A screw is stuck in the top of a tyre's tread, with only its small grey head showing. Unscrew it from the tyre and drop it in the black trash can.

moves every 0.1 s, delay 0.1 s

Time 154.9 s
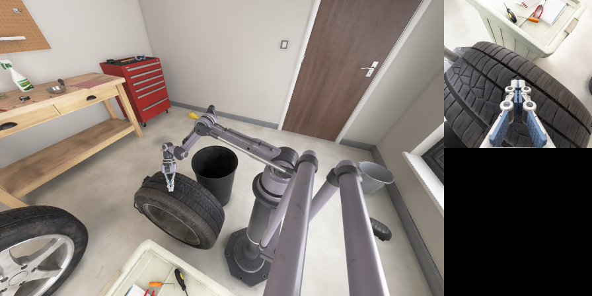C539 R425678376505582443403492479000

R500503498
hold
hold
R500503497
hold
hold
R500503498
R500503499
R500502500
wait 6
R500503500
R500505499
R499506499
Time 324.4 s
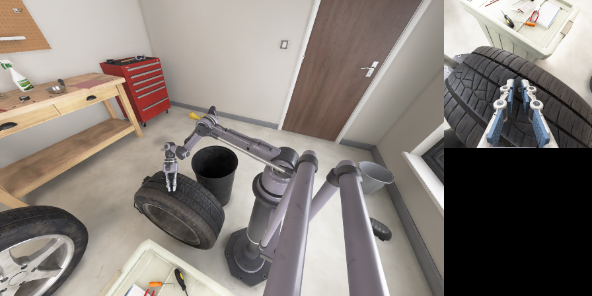C539 R426678377504578438401493485014

R500500500
R500501500
R500503500
hold
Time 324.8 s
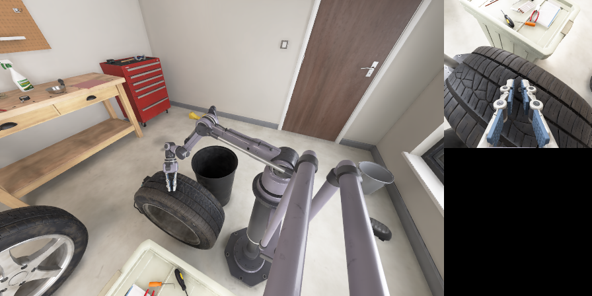C539 R427677377504578438401493485014

hold
R500501500
R499500500
R499501500
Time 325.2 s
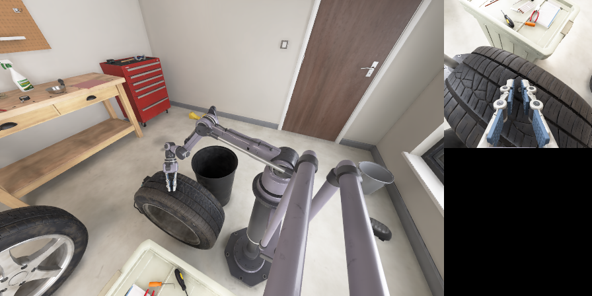C539 R426678377504578438401493485014

R499503500
R500503500
hold
hold
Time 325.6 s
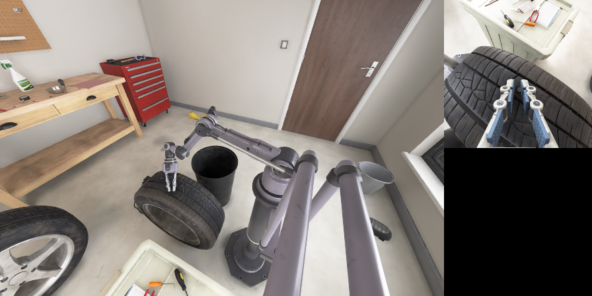C539 R426678377504578438401493485014

R500501500
R500500500
R500501500
R499503500
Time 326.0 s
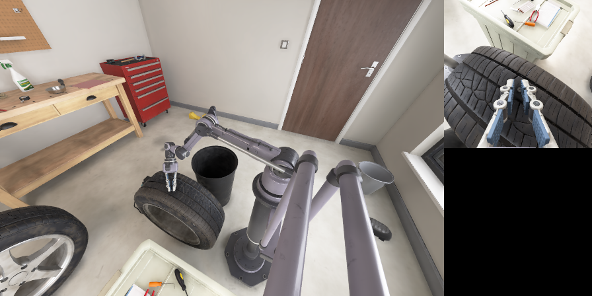C539 R426678377504578438401493485014

hold
hold
hold
R500501500
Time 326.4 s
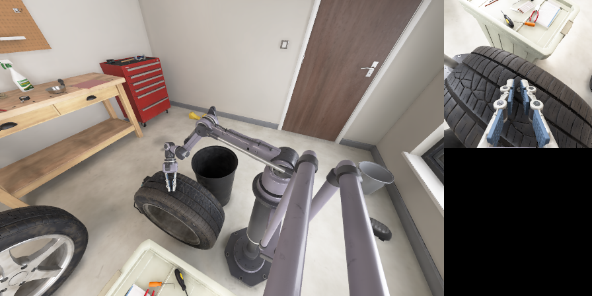C539 R426678376504578438401493484013

R500500500
R500501500
R500502500
R500503500
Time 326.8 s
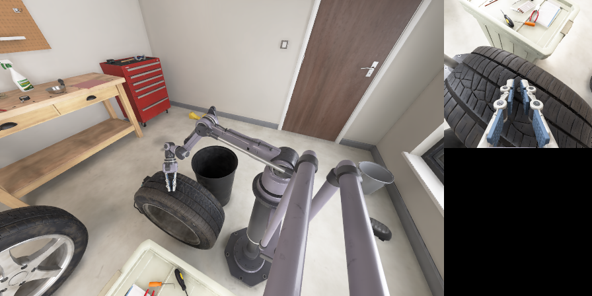C539 R426678376504578438401493485013

hold
hold
R500501500
R500500500
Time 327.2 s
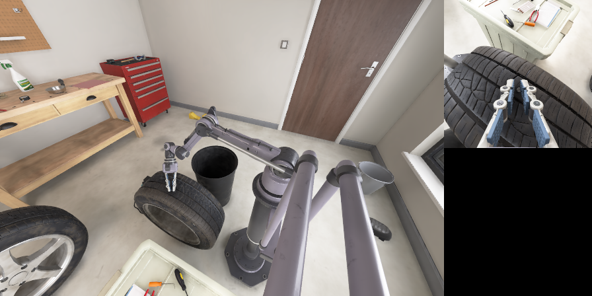C539 R426678376504578438401493485013

R500501500
R500502500
R500503500
hold
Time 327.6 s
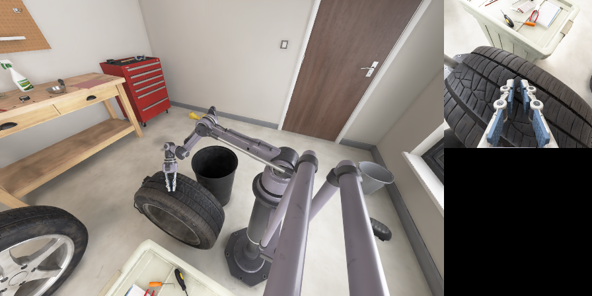C539 R426678376504578438401493485013

hold
R500501500
R500500500
R499501500
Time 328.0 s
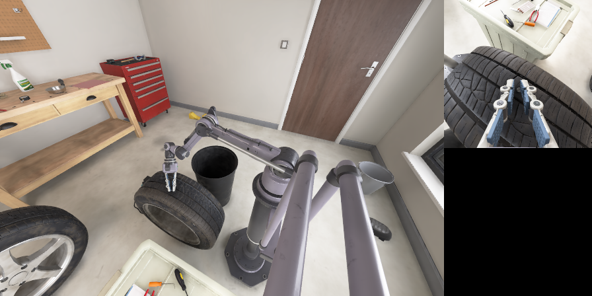C539 R426678376504578438401493485013

R499503500
hold
hold
R500501500
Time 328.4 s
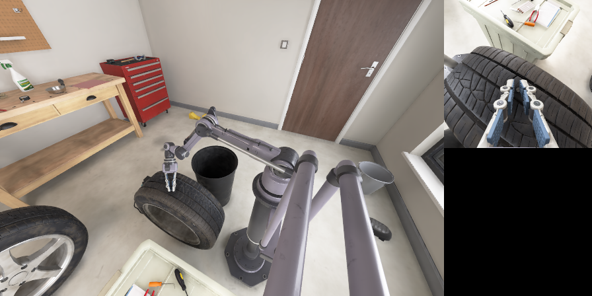C539 R426678376504578438401493484013

R500500500
R500501500
R500503500
hold
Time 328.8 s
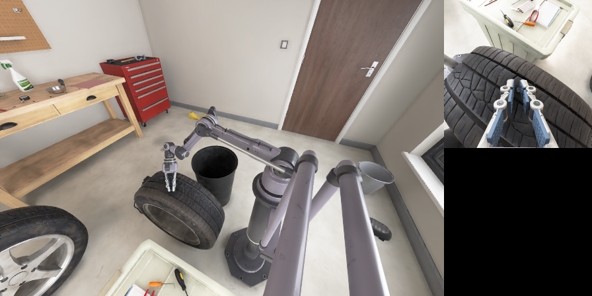C539 R426678376504578438401493485013

hold
R500500500
R501499500
R502499500
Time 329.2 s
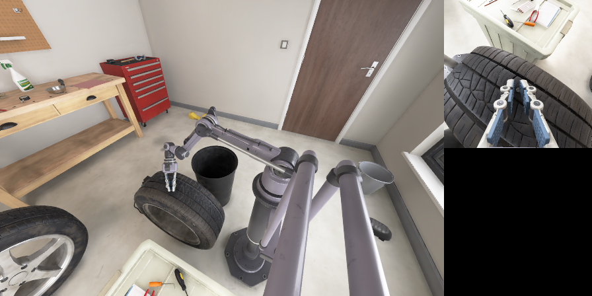C539 R426678376504578438401493485013

R503500501
hold
R501501500
R500502500
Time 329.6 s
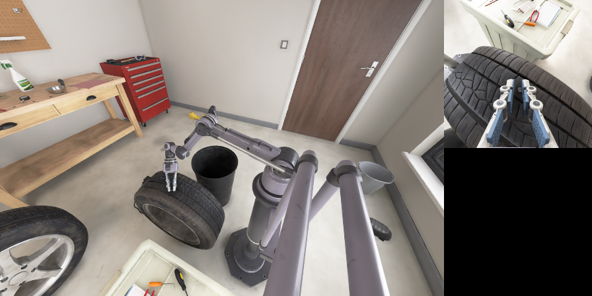C539 R427677377504578438401493485014

R500503500
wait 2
R500501500
R500500499
hold
